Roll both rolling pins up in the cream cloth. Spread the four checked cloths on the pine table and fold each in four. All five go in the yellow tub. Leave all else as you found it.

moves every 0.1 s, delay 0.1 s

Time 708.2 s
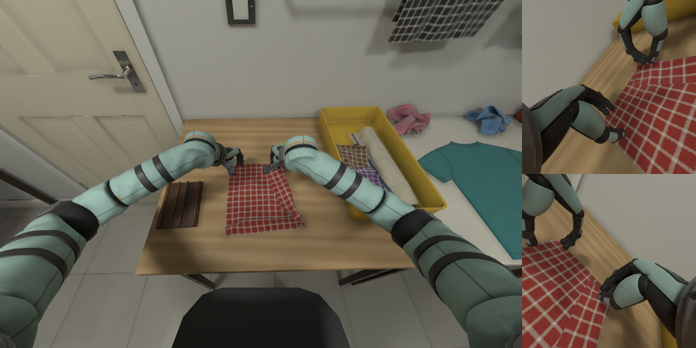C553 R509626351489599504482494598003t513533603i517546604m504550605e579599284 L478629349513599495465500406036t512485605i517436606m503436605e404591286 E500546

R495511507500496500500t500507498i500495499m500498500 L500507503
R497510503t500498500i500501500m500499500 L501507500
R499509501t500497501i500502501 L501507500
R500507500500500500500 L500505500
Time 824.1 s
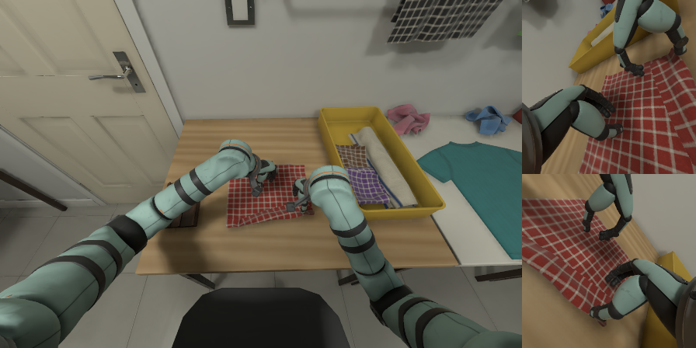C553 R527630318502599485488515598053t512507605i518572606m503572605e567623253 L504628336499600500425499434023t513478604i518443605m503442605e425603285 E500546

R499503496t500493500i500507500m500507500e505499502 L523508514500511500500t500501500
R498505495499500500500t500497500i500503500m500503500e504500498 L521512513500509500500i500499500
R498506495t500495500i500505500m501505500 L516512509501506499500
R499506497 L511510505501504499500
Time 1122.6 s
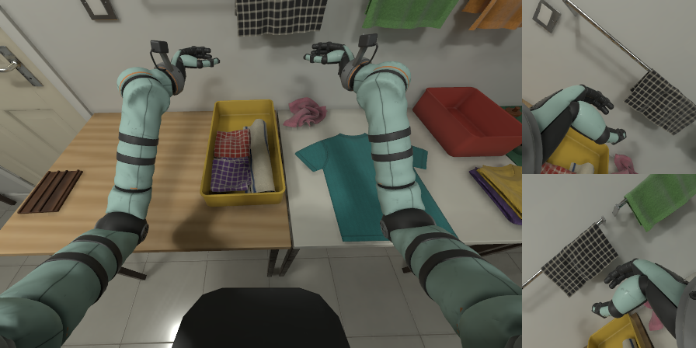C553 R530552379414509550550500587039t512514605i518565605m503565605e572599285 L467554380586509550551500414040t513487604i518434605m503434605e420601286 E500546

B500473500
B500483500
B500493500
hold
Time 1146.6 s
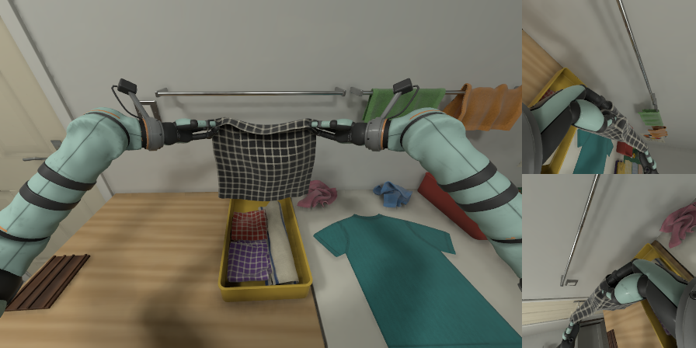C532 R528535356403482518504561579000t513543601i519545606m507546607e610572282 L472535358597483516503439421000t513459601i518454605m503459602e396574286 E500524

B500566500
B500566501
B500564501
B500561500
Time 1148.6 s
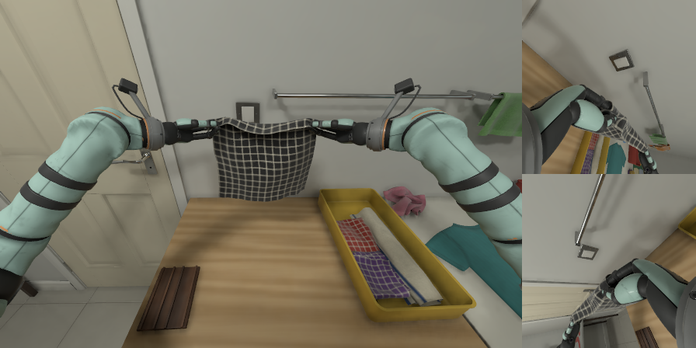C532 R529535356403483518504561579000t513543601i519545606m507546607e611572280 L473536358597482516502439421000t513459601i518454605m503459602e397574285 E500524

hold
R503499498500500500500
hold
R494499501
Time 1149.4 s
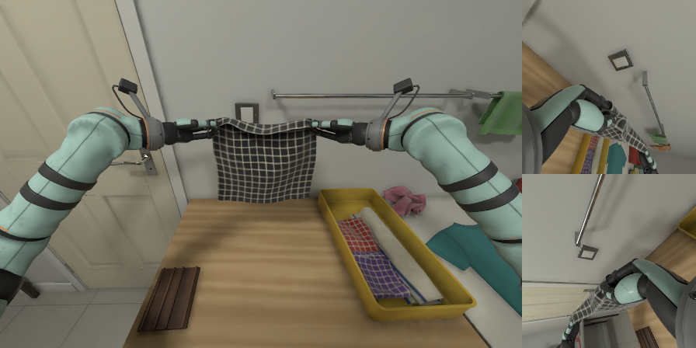C532 R528535356403483518504561579000t513543601i519545606m507546607e608572282 L472536358597483516502439421000t513459601i518454605m503459602e393574286 E500524

hold
hold
hold
hold
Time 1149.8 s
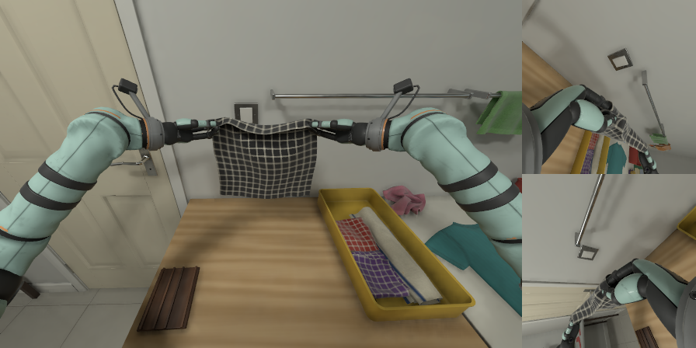C532 R528535356403483518504561579000t513543601i519545606m507546607e607572282 L472535358597483516503439421000t513459601i518454605m503459602e393574287 E500524

hold
E500503
E500521
E500549
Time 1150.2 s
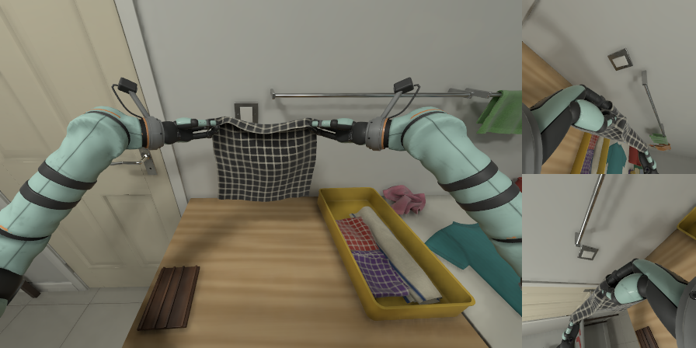C532 R528535356403483518504561579000t513543601i519545606m507546607e607571282 L472535358597483516503439421000t513459601i518454605m503459602e393574287 E500525

E500573
E500578
E500561
hold
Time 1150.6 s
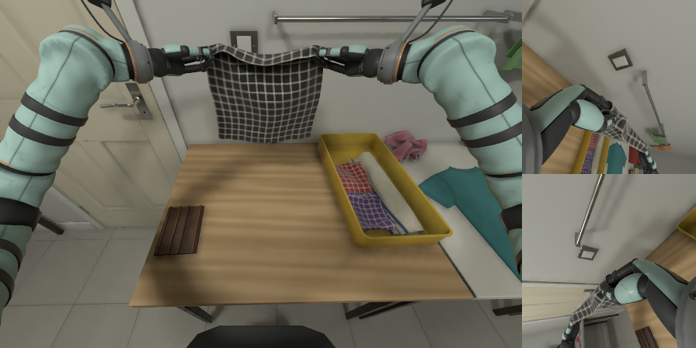C549 R528529359403483518504561579000t513543601i519545606m507546607e607565284 L472529360597483516503439421000t513459601i518454605m503459602e393568289 E500541

hold
hold
hold
hold
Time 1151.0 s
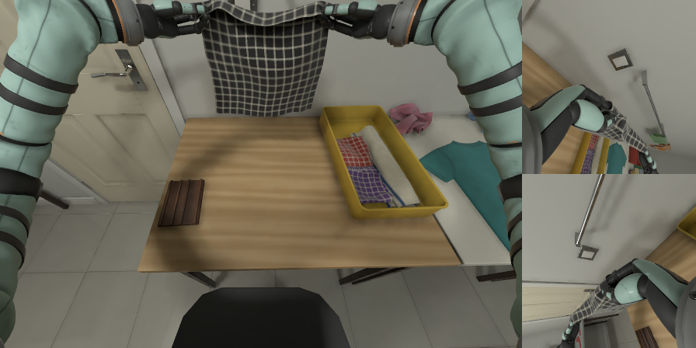C554 R528527360403483518504561579000t513543601i519545606m507546607e607564285 L472528361597483516503439421000t513459601i518454605m503459602e393566290 E500546

hold
hold
hold
hold
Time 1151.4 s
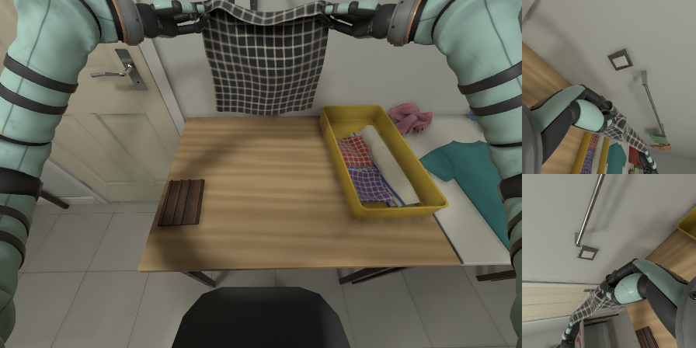C554 R528527360403483518504561579000t513543601i519545606m507546607e607564285 L472528361597483516503439421000t513459601i518454605m503459602e393566290 E500546

hold
hold
R502506504 L502506503
R504515510499500499500 L504515509499500501500
R506523514499500498500 L505523514499500502500
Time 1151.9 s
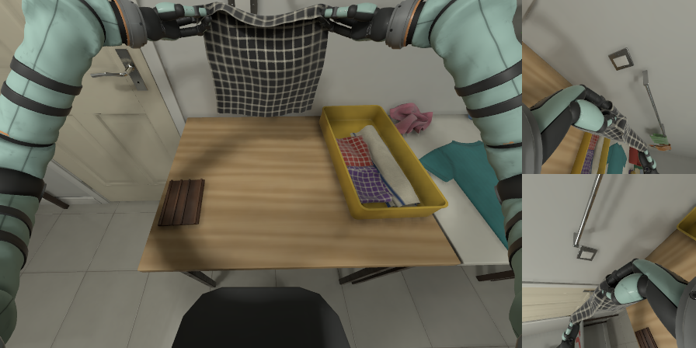C554 R529530362403483518504561579000t513543601i519545606m507546607e607565286 L473530363597483516502439421000t513459601i518454605m503459602e393567290 E500546

R507528517499500498500 L506528516499501502500
R507531517499500498500 L506530516499501502500
R506530515499500497500 L505530514498500502500
R504529513498500497500 L503529512498500503500
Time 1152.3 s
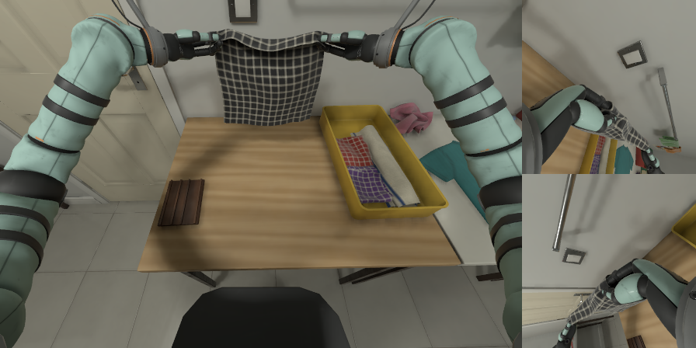C554 R532543369403486518506562578000t513543601i519545606m507546607e605570285 L476543370598486515503438422000t513459601i518454605m503459602e398572291 E500546

R502529511498500497500 L501528510498500503500
R501529510498500497500 L500529509498500503500
R500529509498500497500m497487492 L500529509498500503500
R500528507498500497500 L500528508498500503500
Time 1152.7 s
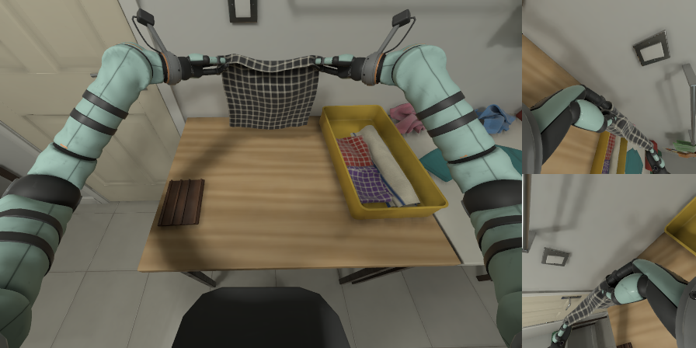C554 R533557375402491518508564576000t513543601i519545606m507546607e602575286 L476557375598491515506436424000t513459601i518454605m503459602e401577292 E500546

R499527506498500497500 L500527506498500503500
R500525503497500496500t505524485i497477488 L500526503498500504500
R500524499497500496500 L500524499497500504500
R500523494497500495500 L499522494497500504500
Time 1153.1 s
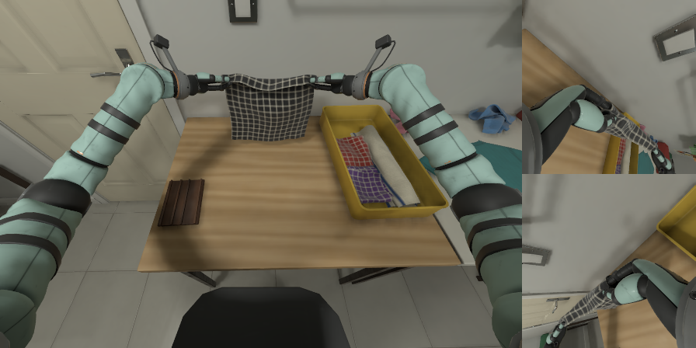C554 R533570377402497518511567573000t512543601i518545606m505547607e600579286 L477570378599497515509433426000t513459601i518454605m503459602e403581291 E500546

R500521489497500495500i497477487 L500521489497500505500
R499519485497500495500 L500520485497500506500
R499519483496500495500 L500519483496500505500
R500519483496500495500e505507491 L500518483496500505500e496508492
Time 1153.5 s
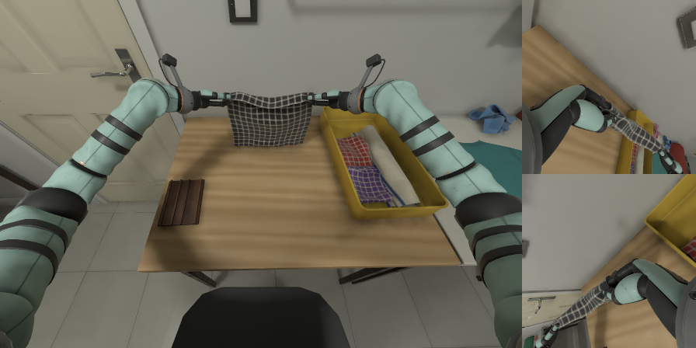C554 R533580372402505518516569570000t511543601i519545606m505547607e602581283 L476580373599505515514431429000t513459601i518454605m503459602e401583288 E500546

R500518483497500495500 L499518483497500505500
R500518483497499496500 L500518483497500504500
R500517482497499496500 L500518482497500504500m501505498
R500517481497500495500 L500517481497501504500
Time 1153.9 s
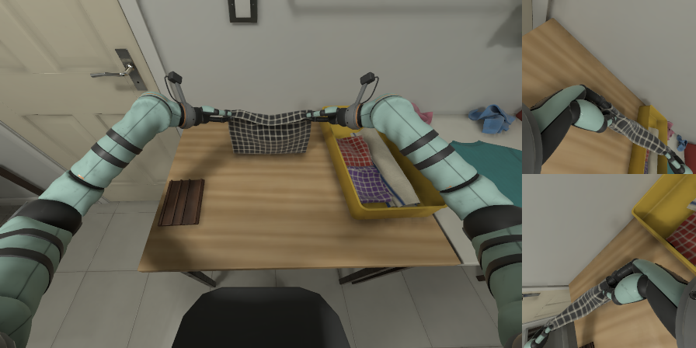C554 R533590365402512517521572567000t512543601i519545606m505547607e605584278 L476589366598512515519428433000t513459601i518454605m503460602e398587284 E500546

R499517481497500496500 L500516481497501504500
R499516481498500496500 L500517480497500505500m501505497
R500516480497500496500 L500517480498500504500t504476485
R500516479497500496500 L500516480498500504500
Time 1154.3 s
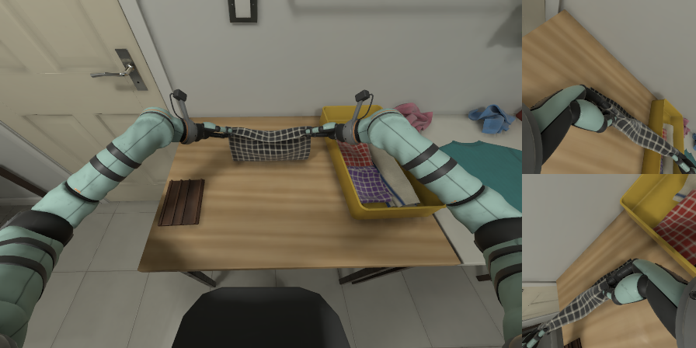C554 R533598357403519517526573564000t512543601i519545606m505547607e608586273 L476598358597520514524427436000t514459601i518454605m503461602e395589280 E500546

R499515479498500496500 L500515480497500504500
R499515480497500496500 L500514479497500504500
R499515480497500496500 L500515479497500504500
R500514480497499496500 L500514480497500504500
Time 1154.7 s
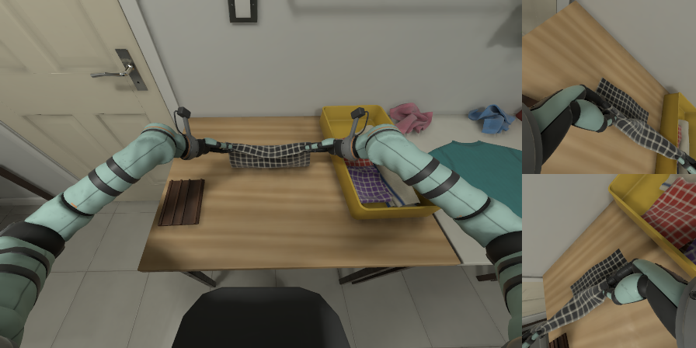C554 R532606348405526517531574560000t512543601i519545606m505547607e611587268 L476606349596526514529426439000t514458601i518454605m503461602e392591275 E500546

R500514480497500496500 L500514481498500504500
R499514480497500496500 L500515480498500504500
R499515480497500496500 L500514480497500504500
R500514480498500495500 L500514480497500504500
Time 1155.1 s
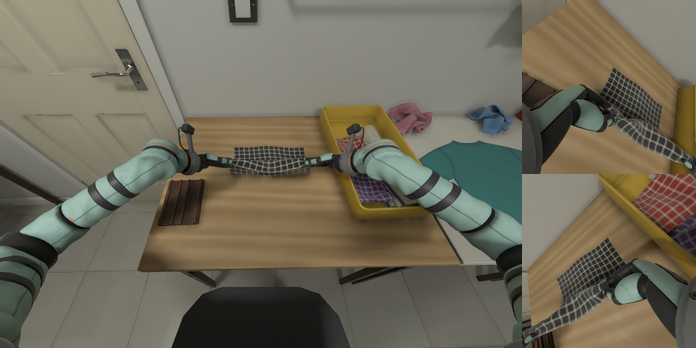C554 R532613340407532515535574557000t512543601i519545606m505547607e614588264 L476613341594532513534426442000t514458601i518453605m503461602e389593271 E500546

R500513480498500495500 L500514480497500504500
R499513480497500496500 L500513479497500505500
R499513479497500496500 L500512480497500504500
R500512480498501496500 L500512480498499504500
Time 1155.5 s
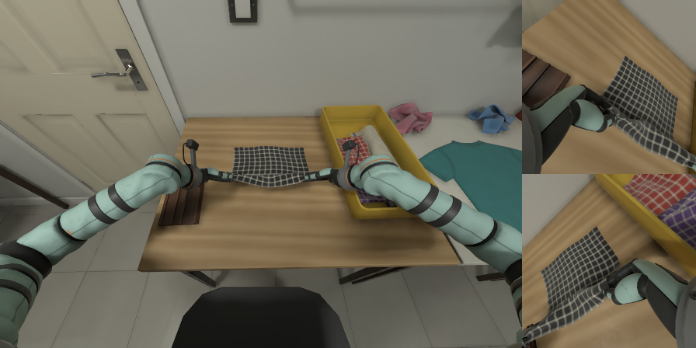C554 R532620331409539515540574554000t512543601i519545606m505547606e615589260 L476620332591539512539426445000t514458601i518453605m503461602e388595268 E500546

R500511481498501497500 L500511480498499504500
R499510481498500497500 L500510481498500503500
R499509481498500498500 L500509482498500502500
R499508482498500498500 L500508482499500502500
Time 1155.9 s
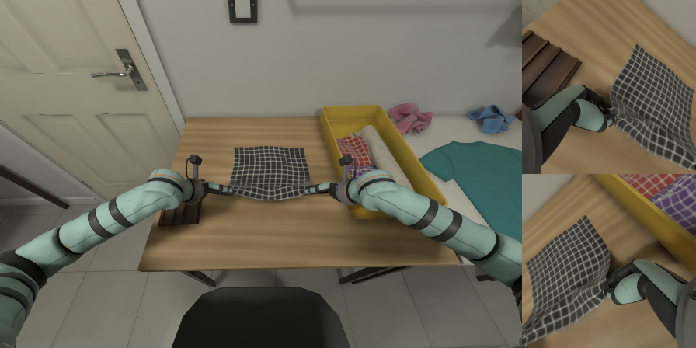C554 R532626323411544514544573551000t512543601i519545606m505547606e616591256 L476626324589544511543426448000t514458601i518453605m503461602e387597264 E500546

R500507483 L500507483499500502500
R500506483499500499500 L500506483
R500506483499500499500 L500506483499500501500
R500506483499500499500 L500506483
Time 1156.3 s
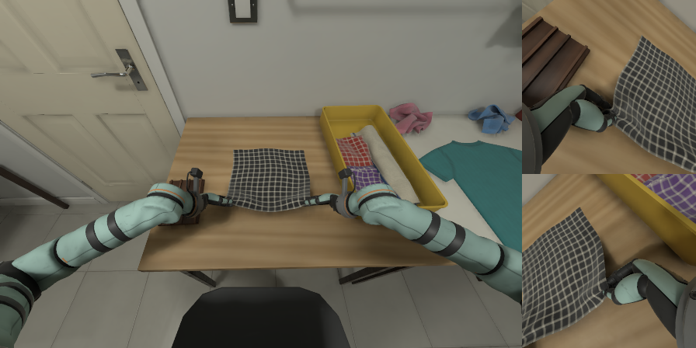C554 R532629315412546514546574550000t512543601i519545606m505547606e617592251 L476629316588546511545427449000t514458601i518453605m503461602e386599259 E500546

R499504484500500499500 L500505485500500501500
R499503488500500499500 L500503488
R500501491 L500501491
R500500495
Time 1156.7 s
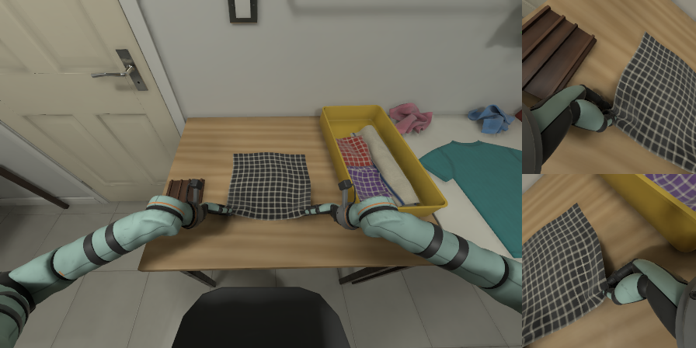C554 R532632310413547514547573549000t512543601i519545606m505547606e618594247 L476632311588547511545427449000t514458601i518453605m503461602e385601255 E500546

L500499498
hold
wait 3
R500499500 L500499500
hold
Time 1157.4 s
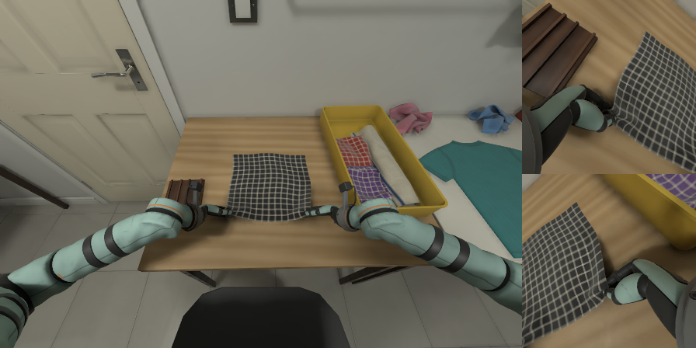C554 R532632309413547513547573549000t512543601i519545606m505547606e618594246 L476632310588547511545427449000t514458601i518453605m503461602e385601254 E500546

L499499500
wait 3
Rt505521487i497479489m500488493 Lt503479488i499519491m501503499
R500498498t503509495i498488494m499492495 L500498498t501491496i499511496m501498501
Rt501492502i499501499m499501498 Lt499507502i500500499m500491503
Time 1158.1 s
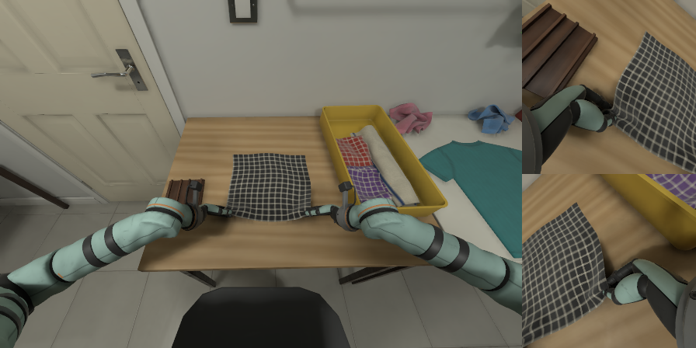C554 R532632309413547513547573549000t512543601i519545606m505547606e618594247 L475632310588547511545427449000t514458601i517453605m503461602e385601254 E500546

Rt501486503i499505500m498503499 L500499498t499513503i501497500m500489503
Rt502483504i499506500m500504499 Lt499515503i501497500m500489503
Rt503484503 Lt499513502i500498500m500492502
Rt501494501i500502500m500501500 Lt500504501m500498501
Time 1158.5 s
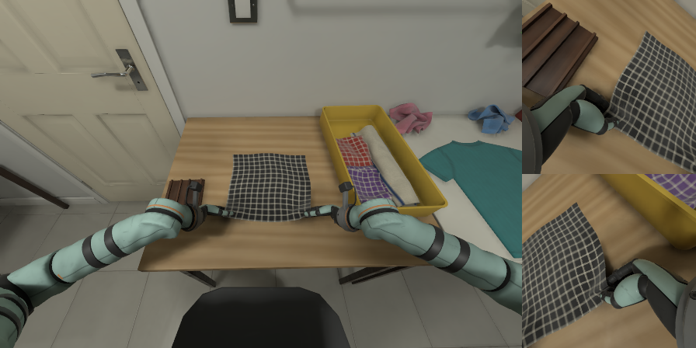C554 R532632309413547513547573549004t512533604i518549605m503549605e618594246 L475632310588547511545427449005t513468604i518451605m504451605e385601254 E500546

Rt500498500i500502500m500502500 Lt500502500i500498500m500498500
R500498498 L499498498
Rt499499500i500503500m500503500 Lt500501499i500497500
R501499498t499498500m500503500 Lt500502500i500497500m500498500e502504497
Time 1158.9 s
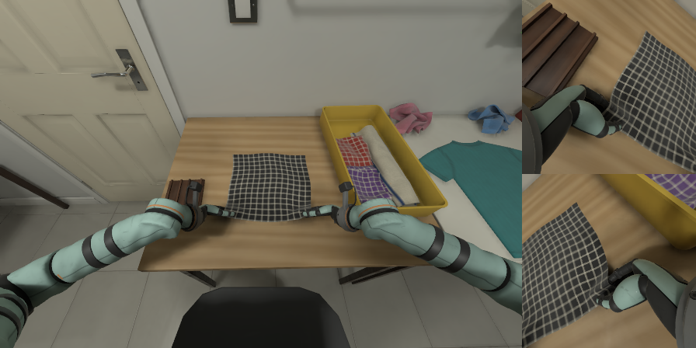C554 R532632309413547513547573549013t513526604i518552605m503552605e618594246 L475632309588547511545427449013t513474605i518449605m504448605e385601254 E500546

R501499497i500502500 L500498498t500503500m500498500
R501498495501499499500t500498500i500502500m500502500 L499498495500501501500i500498500m500498500
R502498494501498498500t500497500i500502500m500503501 L497499493501502502500t500503500i500498500m500498500
R502499493501497497500t500498500 L497499493501502503500m500498500
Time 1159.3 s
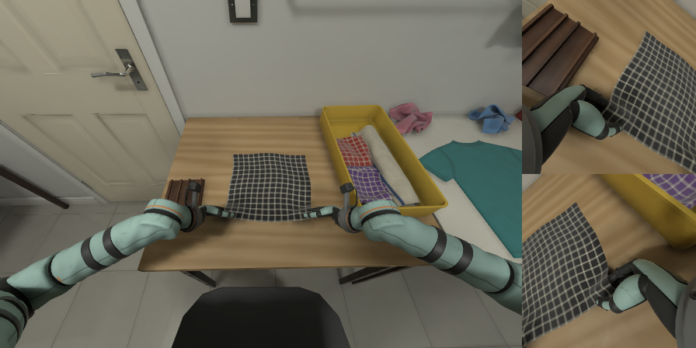C554 R532632308413547513547573550017t512525605i518554605m503554605e619593245 L475632309587547510546427449018t512476604i518446605m504446605e385601253 E500546

R502499492501497497500t500498500m500503500 L497498492501503503500i500498500
R504498490502496496500i500501500 L497497490502504504500
R505497488502495495500i500501500m500503500 L496497489503504505500m500499500
R504496487502495495500 L495497488503505505500
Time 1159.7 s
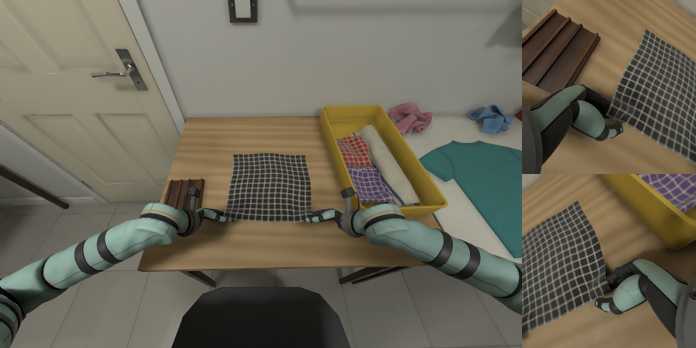C554 R534632304415552510548569554021t512522604i518556605m504556605e620591244 L474631305585552508547431445021t512478604i518443605m504444605e384600252 E500546

R504495488502495495500t500498500i500502500 L496495488502506505500t500502500i500499500m500498500
R503491492503495494500i500501500 L496491492502505506500
R503486497503494494500t500497500i500503500m500502500 L497486496503506506500t500503500i500497500m500497500
R503482499503492492500i500502500 L497482498504508508500i500498500m500498500
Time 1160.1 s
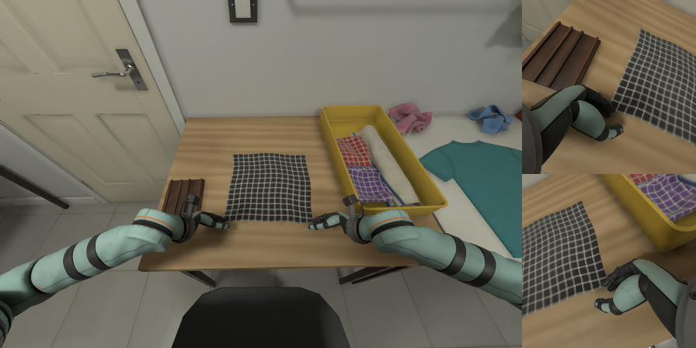C554 R536630300419558506549563560024t512521604i518558605m504558605e622588244 L471630301581559503548437439024t512479604i518443605m504442605e381597252 E500546

R502480499504491491500m500501500 L497480499504508509500
R501486499503494494500 L499486499503505506500
L500495499501502502500
L500498499
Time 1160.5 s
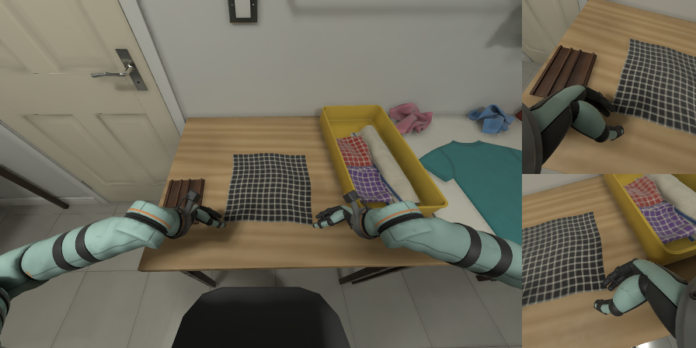C554 R537623299426567500549554568028t512519604i518560605m504560605e624582248 L470623300574567499548446431028t512481604i518441605m504440605e380593258 E500546

hold
R500498500t501499500i500501500m500501500 L500498500500501500500t500501500i500499500m500499500
R499496502501498497500 L500496501501503503500
R498492504502495494500t500498500i500502500m500502500 L500493503503505505500t500503500i500497500m500498500
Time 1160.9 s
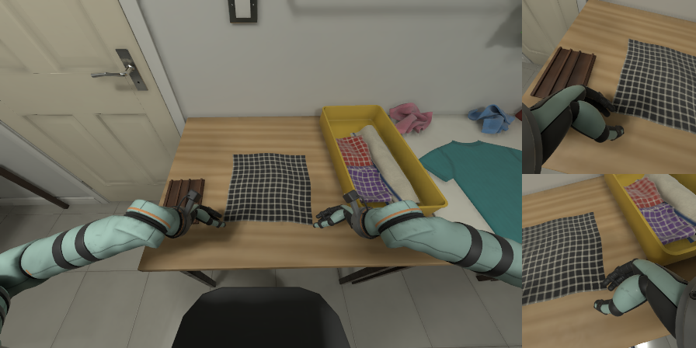C554 R537623299426567500549554568028t512519604i518560605m504560605e624582249 L470623300574567498547446430028t512481604i518441605m504440605e380592259 E500546

R498490507504492492500t500498500m500502500 L501490507504507508500
R497488509505490490500t500497500i500502500m500502500 L502488509505509510500t501503500i500497500m500498500
R497489510505490489500t500497500i500502500m500502500 L503489510505510511500m500498500
R497490512505490489500i500502500m500502500 L504490511505511511500t500503500i500498500m500497500
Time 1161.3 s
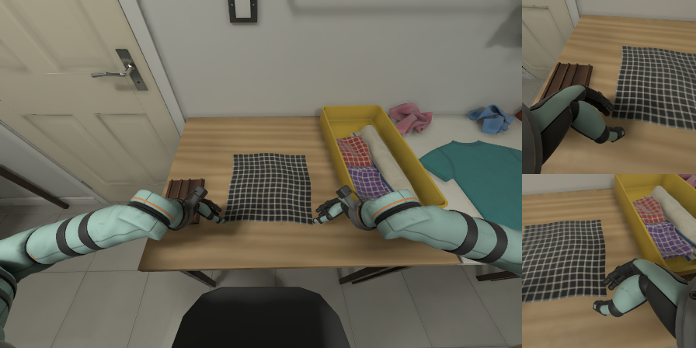C554 R536620302435576496547545576032t513517604i518562605m504562605e622580256 L470620303565576495545456422033t512483604i518438605m504438606e382589266 E500546

R496491513505489490500t500497500i500503500m500503500 L504491513505511511500i500498500
R496493513505489489500 L503493513505510511500t500503500i500498500m500498500
R497495513505490489500t500497500i500503500m500503500 L504494514505510511500i500497500m500497500
R496496514505490489500 L505496515506511511500t500502500
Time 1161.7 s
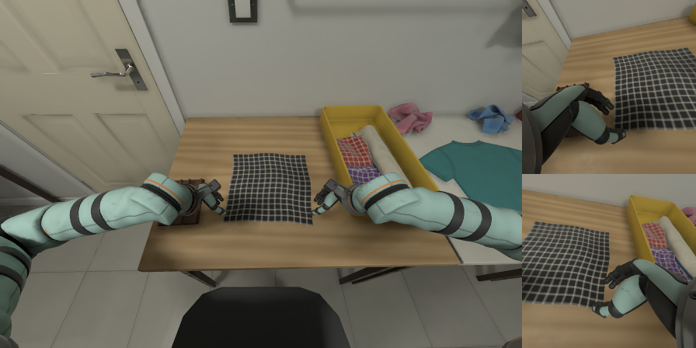C554 R536617308450586492540531586038t513514604i518565605m504565605e618578265 L472617309550586492538469413038t512486604i518435605m504435606e387585275 E500546

R496497516505489489500t500497500i500503500m500503500 L505498516506511511500t500503500i500497500m500497499
R496498518505489488500m500502500 L506499518506511512500
R496501520506488488500t500497500i500503500m500503500 L507500522506511512500t500503500i500497500m500498500
R496502522506488488500 L508502524506512512500m500498500
